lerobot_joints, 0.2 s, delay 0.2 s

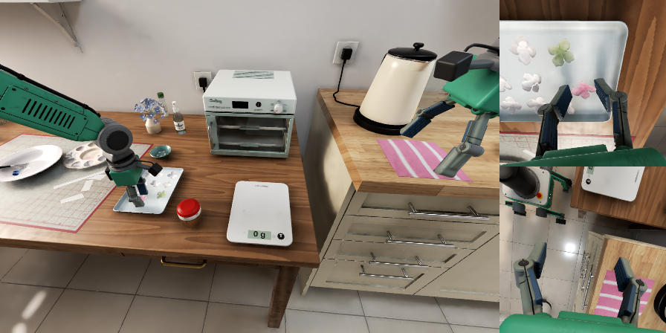R joints 127 55 72 112 -57 -82 -35, 432 -256 298, 0 26 -97, 100 0 0, 93. L joints 123 31 19 98 -56 -40 -45, 516 369 24, 0 0 -100, -97 -23 0, 36. Torso joints 246. Base. Head 5 40. Camera 129 7 499, 76 7 -65, 9 -100 0
{"right_j1.pos": 127.1, "right_j2.pos": 54.9, "right_j3.pos": 72.3, "right_j4.pos": 112.3, "right_j5.pos": -57.4, "right_j6.pos": -82.2, "right_j7.pos": -35.0, "right_grip.pos": 80, "left_j1.pos": 123.5, "left_j2.pos": 31.3, "left_j3.pos": 18.5, "left_j4.pos": 98.0, "left_j5.pos": -55.8, "left_j6.pos": -40.4, "left_j7.pos": -45.1, "left_grip.pos": 31, "t1.pos": 246.3, "forward.pos": 0.0, "left.pos": 0.0, "turn_left.pos": 0.0, "pan.pos": 5.0, "tilt.pos": 40.0}

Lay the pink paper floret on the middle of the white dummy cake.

{"right_j1.pos": 127.2, "right_j2.pos": 54.9, "right_j3.pos": 72.4, "right_j4.pos": 112.4, "right_j5.pos": -57.3, "right_j6.pos": -82.3, "right_j7.pos": -34.9, "right_grip.pos": 80, "left_j1.pos": 134.3, "left_j2.pos": 32.9, "left_j3.pos": 20.5, "left_j4.pos": 100.8, "left_j5.pos": -52.0, "left_j6.pos": -50.3, "left_j7.pos": -46.4, "left_grip.pos": 28, "t1.pos": 245.6, "forward.pos": 0.2, "left.pos": 0.2, "turn_left.pos": 0.0, "pan.pos": 4.9, "tilt.pos": 40.0}
